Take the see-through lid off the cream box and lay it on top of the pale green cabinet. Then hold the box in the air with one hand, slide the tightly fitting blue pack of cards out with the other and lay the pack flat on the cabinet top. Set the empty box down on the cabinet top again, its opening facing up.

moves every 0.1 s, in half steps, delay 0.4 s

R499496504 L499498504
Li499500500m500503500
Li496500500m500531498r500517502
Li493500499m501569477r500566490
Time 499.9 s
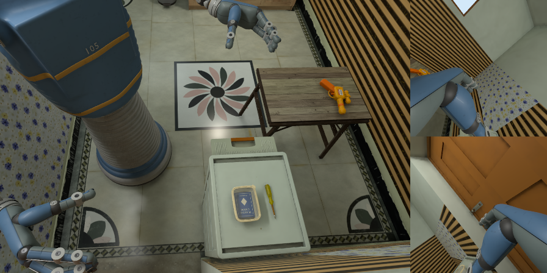C563 R431664265595518526530473409154t526483696i537667699m507668700r478668694e322568282 L554646428516517403401501484154t526517696i537333699m507332700r478331694e509537488

Li492500499m503583440r502592454
Li494499499m503558434r504575417
Lm502523456r504532429
Li499500500
Lm501501490r500500491
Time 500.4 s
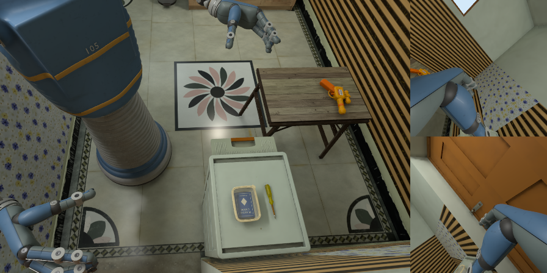C563 R431664266595518526530473408154t526483696i537667699m507668700r478668694e322568282 L554646428516517403401500484122t526517696i530333698m508407670r478403678e509537488

Lr500500498
hold
Ri501500500m501500500r500484502
Ri503500500m502500500r500434490
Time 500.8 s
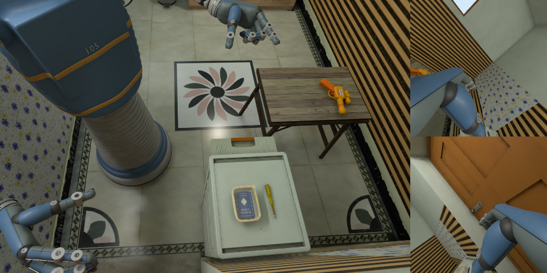C563 R431664266595518526530473408154t526483696i537667699m507668700r478668694e322568282 L554646428516517403401501484111t527518696i527332697m510430626r482435608e509537488

Ri504500500m503500500r502408454
Rm503500500r504425417
Rr504468429
hold
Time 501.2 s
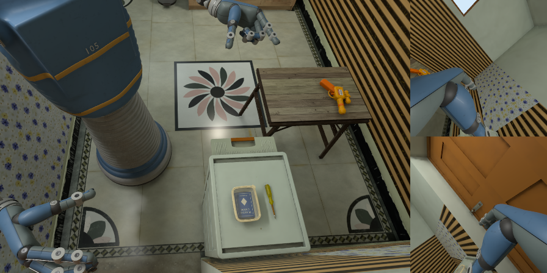C563 R431664266595518526530473408154t526483696i538667699m508668700r478655695e322568282 L554646428516517403401501484111t526518696i527333697m511430620r482435607e509537488

Rr500500491
Rt500501500i501498501m500499500r500500498 Lt500499500i500501500
R503498503t500509502i500487501m500491500 L498500493503500497500t500491502i500509503
R509500504497500503500t500515502i500485501m500488500 L497502479508500494500t500485502i500513502
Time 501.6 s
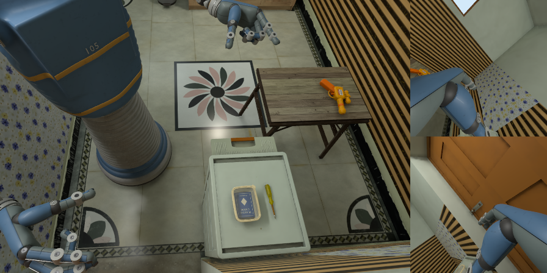C563 R431664266595518526530473408154t526482696i541667699m511668700r482565611e322568282 L554646428516517403401501484111t526518696i527333697m511430620r482435607e509537488

R517502506496498507500t500513501i500489499m500488500 L496506458515500487500t500487501i500517501
R522502510496498509500i500490499m500488500 L496510441522500479500
R528502511493496511500t500503500i500495500m500488500 L494514433526498471500t500497500
R534502514492496515500i500495500m500495500 L494514433528498468500e489518392
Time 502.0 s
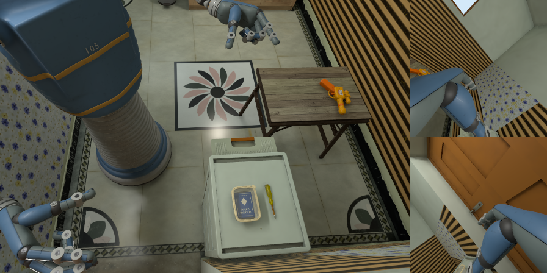C563 R431664266595518526530473409146t526487697i541657700m511662700r482565607e322568282 L554646427516518403401502484103t526513697i527338699m511430620r482435607e509537486

R537504515489496518500t500504498m500496500 L493514435528496468500t500501498e484518389
R541504518489498520500t500502500i500496500m500497500r500500499 L491512434527496467500t500496501i500508501m500500497r500500498e480520390
R543506519487498519500t500519502i500490501m500488500r500500496 L491514436527496467500t500496500i499500500m499500500r499500500
R543504519487498519500t500503500i500499500m500499500r500499500 L491514434527496467500r500500501
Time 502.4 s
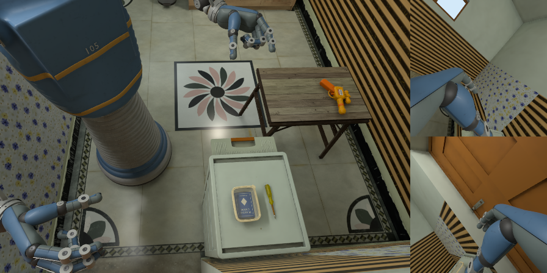C563 R436666267593524527533472410121t527499699i541646699m511646700r482565607e328564283 L553649416520528406403518484084t527501699i527353699m511430620r482435607e507538471

R543504519487496519500t500514500i500496500m500495499r500500498 L492514432527494467500m500500501r500500501
R545504519489496520500t500495499i500506500m500506500r500500502 L490516430527494467500
R545504519489498520500 L491518428527492467500
R547506520489498520500 L492520424527492467500
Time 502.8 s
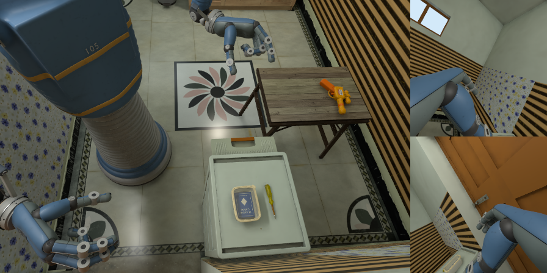C563 R443668269589537526538470413102t527510699i541638700m511638700r482565604e337558287 L552652404530540414410541487080t527498699i526355700m510430619r481435606e502542452

R549506520489498520500 L490522415527488467500
R554508522488498522500 L490524407526486469500e437542398
R556510522488498522500 L489526394527484474500e438538411
R560510525491498520500 L489528384528482480500e461532441
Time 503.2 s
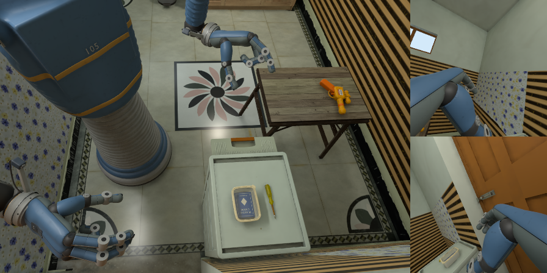C563 R451671272583550525544470415110t527507698i541643700m511643700r482564606e348551292 L552656391544547423421561492081t527498698i526353699m511430620r482435607e494547434

R560512525493498519500 L489530378525480492500e481524467
R562512525496498517500 L492530374520480503500e506518491
R562514524499498514500 L494528375515482516500e508510500
R563514522501498513500 L497526378512484528500e507502504
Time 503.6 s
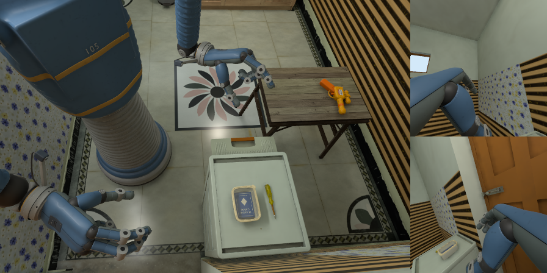C563 R461674275575562523549470418111t527506698i541644700m511644700r482564606e362545300 L551661373560549437435576497081t527498698i526353699m511430620r482435607e484554418

R561514521504498509500 L499520386507486537500
R561512521506498508500 L501514395506488541500
R559516521509498506500 L502512408504492544500
R559516521512498503500 L504510417502494544500
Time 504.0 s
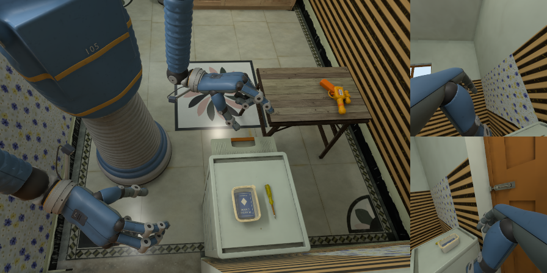C563 R472678279568570523553475419111t527506698i541644700m511644700r482564606e373543307 L550669351567558453433574497081t527498698i526353699m511430620r482435607e483556416

R559516519512498501500 L507508421499496545500
R557518518515498499500 L508508424499498545500
R557516518515498499500e526546480 L510508426500498543500
R557518518516498500500e523552475 L510508426500498543500
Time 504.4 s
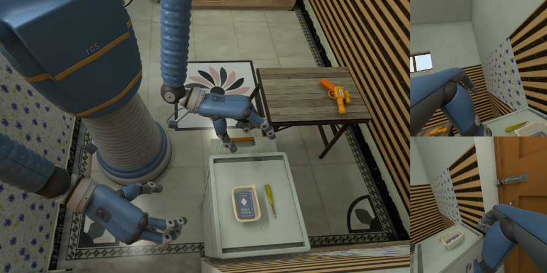C563 R483681282564572528556482419112t527506698i541644700m511644700r482564606e380546308 L549675332554575463417555492081t527498698i526353699m511430620r482435607e485555418

R555516518515498498500e517554471 L510512426500500543500
R551516517513498497500e515556471 L512516425500500543500
R544512513511498499500e514552475 L514530425499500537500
R538508511508498500500e515544479 L512548427500502527500
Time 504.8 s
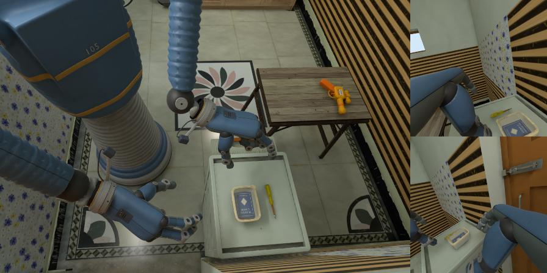C563 R494685285562569537558491419112t527506698i541644700m511644700r482564606e383552305 L549679317532588466405530490081t527498698i526353699m511430620r482435607e491558420

R529506509506498499500e514536485 L510558443501502515500
R520502509 L509554463
R509500506 L508534485
R502496507500500500500
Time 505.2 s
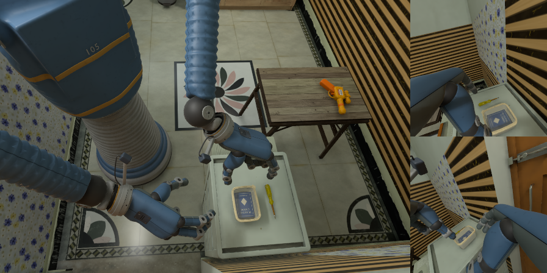C563 R504689289561565544560498420112t527506698i541644700m511644700r482564606e385559301 L548684303507595469401504489081t527498698i526353699m511430620r482435607e498572417

hold
hold
hold
hold
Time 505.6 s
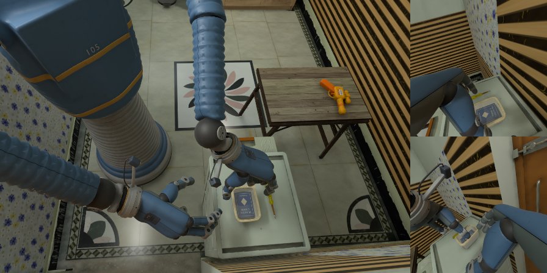C563 R508690289561564547561500421112t527506698i541644700m511644700r482564606e386561301 L548694295502596471401499489081t527498698i526353699m511430620r482435607e497581413

L501498502
hold
R500494508
R500492508
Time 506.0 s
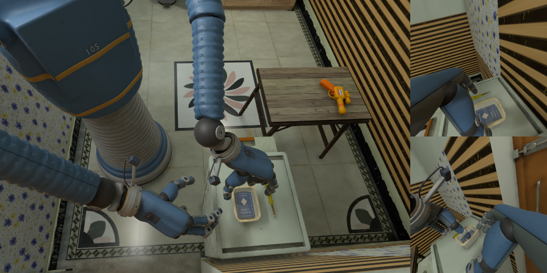C563 R508690290561564547561500421112t527506698i541644700m511644700r482564606e386561301 L549694296503595469401500490081t527498698i526353699m511430620r482435607e498581413

hold
hold
hold
R499498504
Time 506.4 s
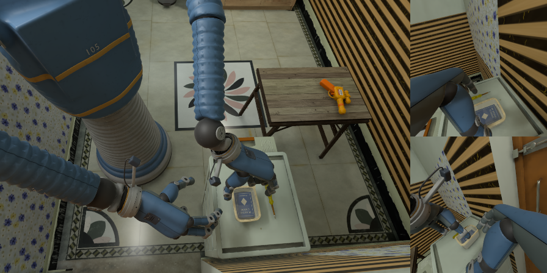C563 R508690290561564547561500421112t527506698i541644700m511644700r482564606e386560301 L549694295503595469401500490081t527498698i526353699m511430620r482435607e498581413

Re482530471
Re461542451
Re446550442
Re444554441
Re447558446
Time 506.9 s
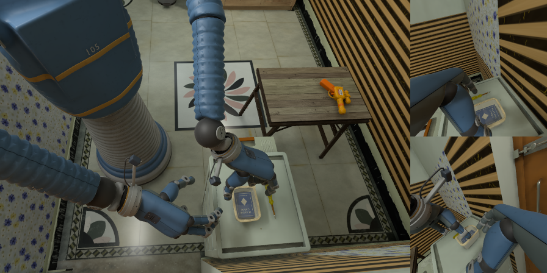C563 R508689290561564547561500421112t527506698i541644700m511644700r482564606e385561300 L549694295503595469401500489081t527498698i526353699m511430620r482435607e498581413

Re453560449
Re456560454
Re461558459
Re462560462
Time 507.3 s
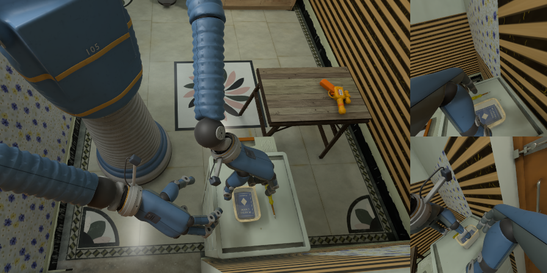C563 R508690290561565546561500420112t527506698i541644700m511644700r482564606e375566291 L549694295503595469401500490081t527498698i526353699m511430620r482435607e498581413

Re465560465
Re467560467
hold
Re487536485
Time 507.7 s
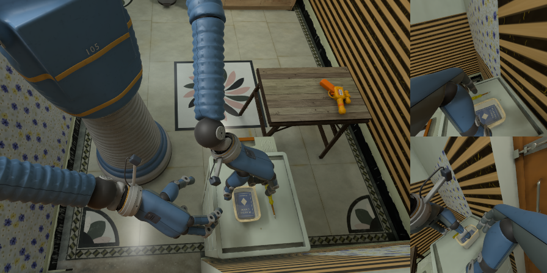C563 R508690290561565546561500420112t527506698i541644700m511644700r482564606e367573285 L549694295503595469401500489081t527498698i526353699m511430620r482435607e498581413

hold
hold
hold
hold
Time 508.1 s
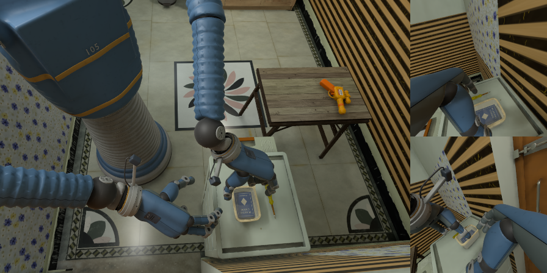C563 R508690290561565546561500420112t527506698i541644700m511644700r482564606e362578282 L549694295503595469401500490081t527498698i526353699m511430620r482435607e498581413

hold
Le515540498
Le530554505
Le536562511
Le536568511
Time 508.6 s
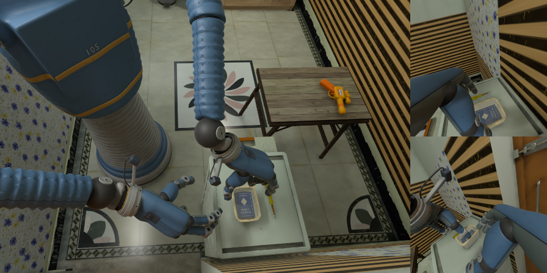C563 R508689290561564547561500421112t527506698i541644700m511644700r482564606e362579281 L549694295503595469401500489081t527498698i526353699m511430620r482435607e498581413

Le535570515
Le532572512
Le527570509
Le521570505
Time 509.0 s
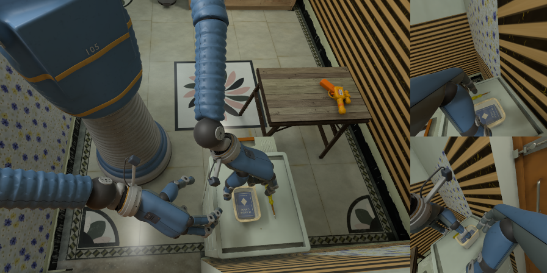C563 R508689290561564547561500421112t527506698i541644700m511644700r482564606e362579281 L549694295504595470401501489081t527498698i526353699m511430620r482435607e503587416

Le519570507
hold
hold
hold
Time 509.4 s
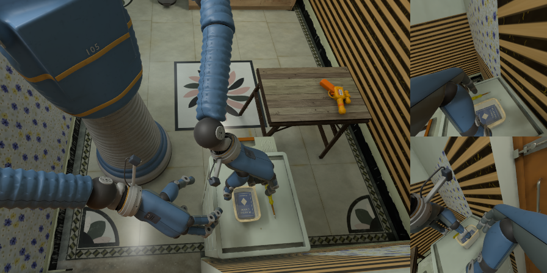C563 R508689290561564547561500421112t527506698i541644700m511644700r482564606e362579281 L549694295504595470401500489081t527498698i526353699m511430620r482435607e509596420

hold
L498508500
L499522498
L498536493
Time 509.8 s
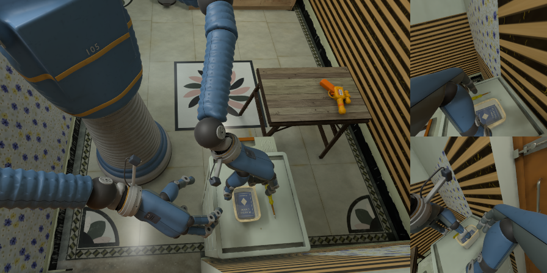C563 R508689290561564547561500421112t527506698i541644700m511644700r482564606e362579281 L549694296503595469401500489081t527498698i526353699m511430620r482435607e512600421

L498542491498498500500
L498540491
L499536494
L499528494
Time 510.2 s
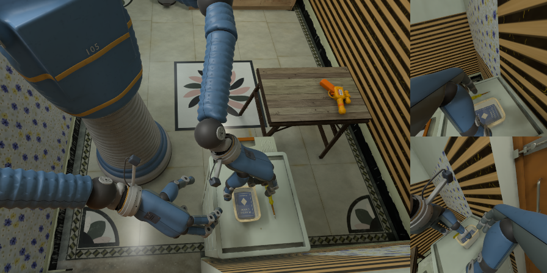C563 R508689290561564547561500420112t527506698i541644700m511644700r482564606e362579281 L549698294503595469401500490081t527498698i526353699m511430620r482435607e511603420

L499524496
L499512498
L500504502
hold
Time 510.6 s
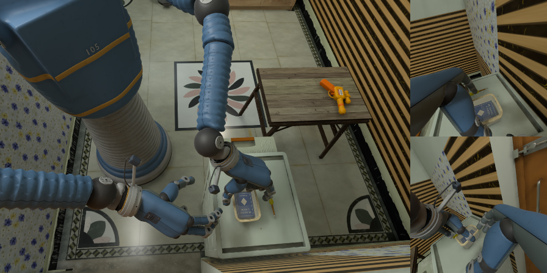C563 R508689290561564547561500421112t527506698i541644700m511644700r482564606e362579281 L549705292503595469401500489081t527498698i526353699m511430620r482435607e509608417

L499496506500500500500
hold
hold
Lt500496500i501506500
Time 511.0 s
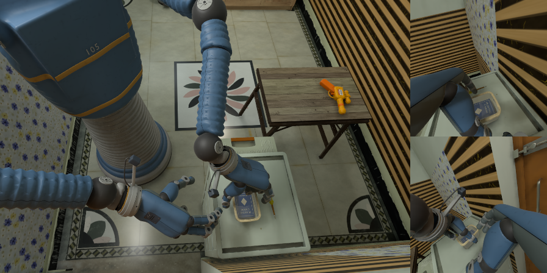C563 R508689290561564547561500421112t527506698i541644700m511644700r482564606e362579281 L549707291504595469401500489081t527498698i526353699m511430620r482435607e508609416

Lt500488500i501513500
Lt500488500i500514500
Lt500489500i500514500
Lt500490500i500506500
Lt500497500i501505500
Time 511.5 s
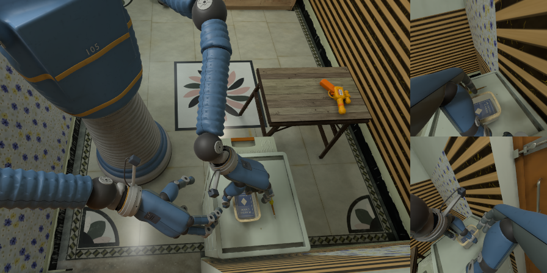C563 R508689290561564547561500421112t527506698i541644700m511644700r482564606e362579281 L549707291504595469401500489076t527495698i527357699m511430620r482435607e508609416

Lt501485499i502517499m500500496r500500496
Lt501473498i503529497m500501495r500500495
Lt501468497i503532496m500501495r500500495
Lt501466496i503534495m500500495r500500495
Lm500500495r500500495
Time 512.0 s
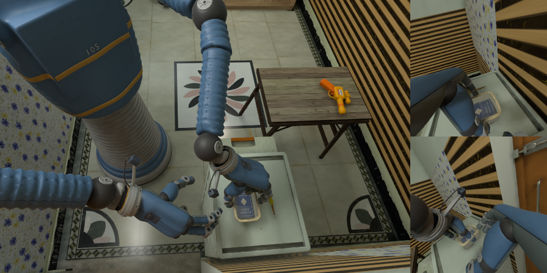C563 R508689290561564547561500421112t527506698i541644700m511644700r482564606e362579281 L549707291504595469401500489060t527485698i527368699m511430619r482435606e508609416

Lt502466496i504534495m500500495r500499496
Lm500500495r500499496
Lm500500495r500499496
Lm500500495r500499496
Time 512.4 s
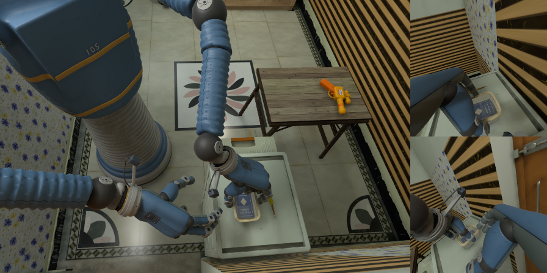C563 R508689290561564547561500421112t527506698i541644700m511644700r482564606e362579281 L549707291503595469401500489058t526484698i526370699m511430612r482435599e508609416

hold
Lm500498497r500498497e490524489
L498494508
hold
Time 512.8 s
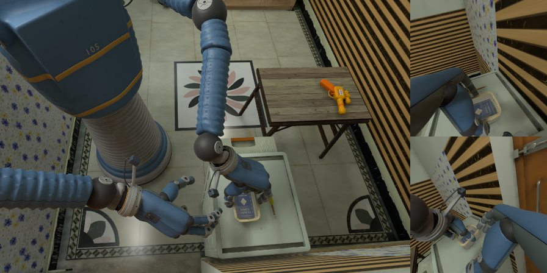C563 R508689290561564547561500421112t527506698i541644700m511644700r482564606e362579281 L549707291504595469401500489058t526484698i527370699m511430605r481434594e508609416

hold
hold
L499490504
R501498504 L499476504
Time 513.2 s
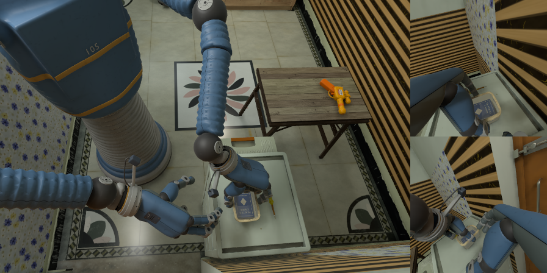C563 R508689290561564547561500421112t527506698i541644700m511644700r482564606e362579281 L549707292504595469401500489059t526484698i527370699m511429602r481432590e508610416

R502500507 L499460506500504500500
R506502510 L497448514500510500500
R507504512 L493446519500520500500
R509506513 L490458524500530502500
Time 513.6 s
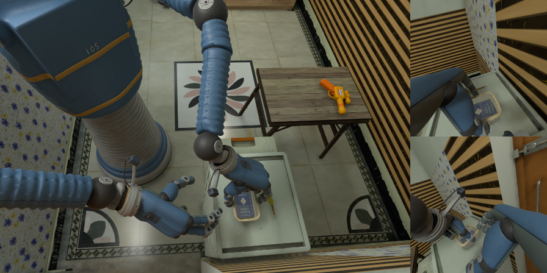C563 R508689290561564547561500421112t527506698i541644700m511644700r482564606e362579281 L549707292504595469401500489059t526484698i527370699m511428602r481432590e509609417

R509508513 L489474528500538502500
R511510513 L486486532501542502500
R513512515 L486488532500542502500
R513516515 L484486531500542502500
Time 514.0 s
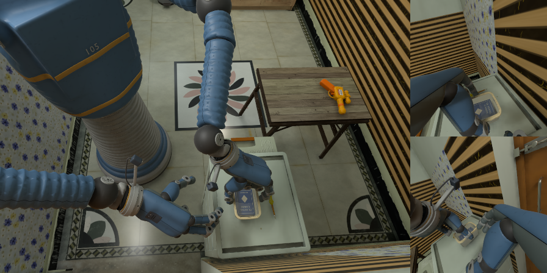C563 R509691291561564547561500421112t527506698i541644700m511644700r482564606e364580281 L548699293502595469400501497059t526484698i527370699m511428602r481432590e514602423

R514516518 L484486531500542502500
R514516518 L484488531500542502500e531512551
R515514516 L486488532500542502500e529516550
R511512513 L486488532500542502500
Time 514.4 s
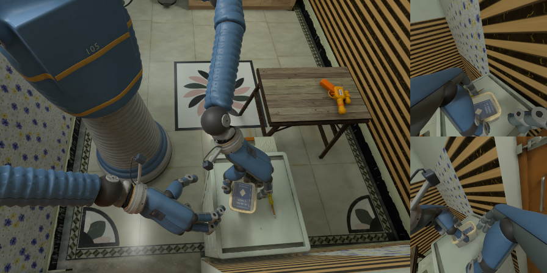C563 R511693293561564547561500421112t527506698i541644700m511644700r482564606e367582282 L546696298494595470403501522059t526484698i527370699m511428602r481432590e522599436

R509508513 L487486530500542502500t503466496m500499499r500499500
R507506512 L487488530500542502500
R506506510 L485488529500542502500
R504504507 L487488530500540502500
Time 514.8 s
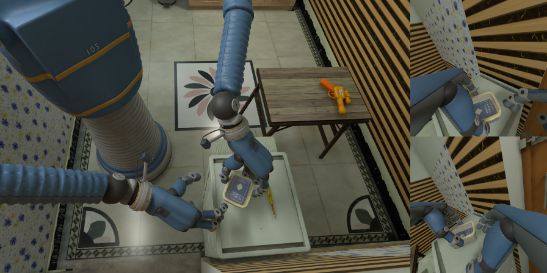C563 R514697295561564547561500421112t527506698i541644700m511644700r482564606e371585283 L542695304486595473412501548059t526484698i527370699m511428602r481432590e528598447

R504502507 L487488526500536502500
R511500513 L491488520500530502500
R520500519 L492490515500520502500
R531500526 L496492509498512501500
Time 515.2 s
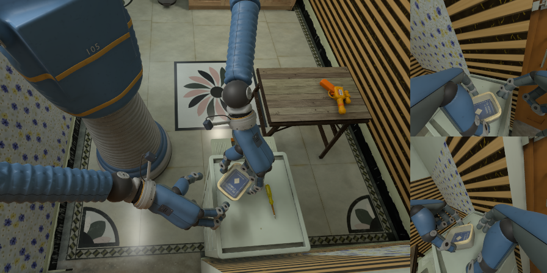C563 R516699297561564547561500421112t527506698i541644700m511644700r482564606e373586283 L539693309479595478428500569060t527484698i527370699m511427601r481431590e532598455

R536500529 L496496507500504500500
R538500530 L499498506500500500500
R536498531
R531498526
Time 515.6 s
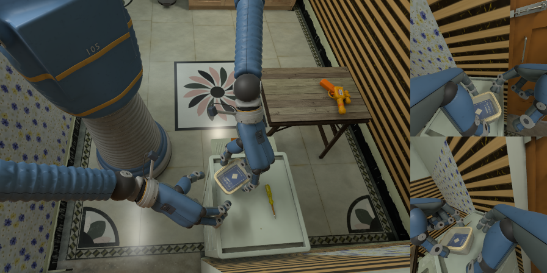C563 R518700299561564547561500421112t527506698i541644700m511644700r482564606e377586285 L538692312475595482442500581060t527484698i527370699m511427601r481431590e533600459

R525498523
R515498514
hold
hold
